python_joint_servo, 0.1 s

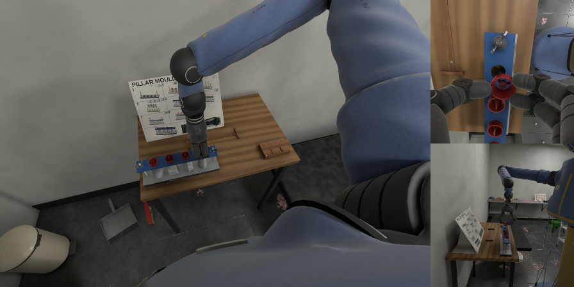R joints 101 36 -114 131 -71 -5 11, 550 -136 157, 1 0 -100, -99 15 -1, 25, tips 0 -26 159, 15 22 160, -15 21 160. Torso joints 826. Head -22 53. Camera 125 -34 783, 55 -22 -81, -38 -92 0
arm.servo_j([1.763, 0.623, -1.984, 2.284, -1.247, -0.086, 0.195])
arm.gripper.move(0.025)
arm.move_thumb(0.000, -0.026, 0.159)
arm.move_index(0.015, 0.022, 0.160)
arm.move_middle(-0.015, 0.021, 0.160)
torso.move(0.826)
head.move(-0.390, 0.932)

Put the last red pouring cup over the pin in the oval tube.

arm.servo_j([1.751, 0.626, -1.988, 2.280, -1.241, -0.101, 0.184])
arm.gripper.move(0.011)
arm.move_thumb(0.000, -0.022, 0.157)
arm.move_index(0.015, 0.017, 0.158)
arm.move_middle(-0.015, 0.018, 0.159)
